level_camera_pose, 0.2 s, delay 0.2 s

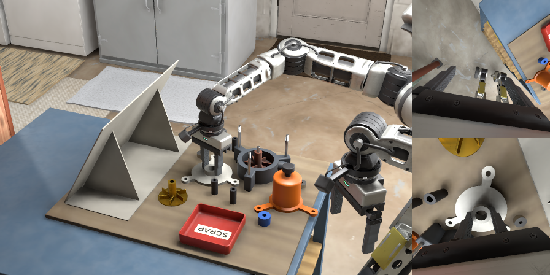R 2 927 1347, 0 100 0, -71 0 70, 38. L 268 730 856, 0 100 0, -31 0 95, 110. Base. Camera 963, -1 52 85, 100 1 0
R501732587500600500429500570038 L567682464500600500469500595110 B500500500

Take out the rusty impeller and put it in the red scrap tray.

R501732587500600500429500570058
